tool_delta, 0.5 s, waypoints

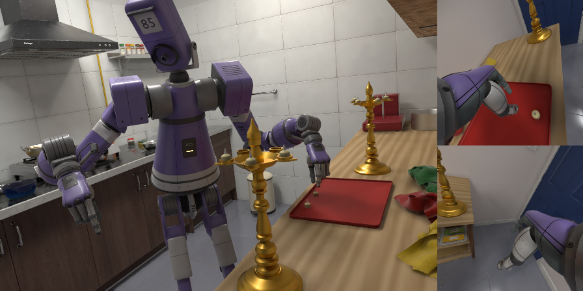R -343 311 781, 24 97 8, 32 0 -95, 52, tips 15 1 125, 15 93 126, 6 43 74, -10 40 66. L 299 398 1142, -8 100 -3, -12 2 99, 17, tips 15 -24 124, 15 -69 125, 6 -43 74, -10 -40 66. Base. Camera 505, -2 19 98, 99 12 0

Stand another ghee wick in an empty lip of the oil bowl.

R500500501500500500501t500500500i500500500m500501500r500500500 L500543530499499497500t500500500i500500500m500500500r500500500 B500500500
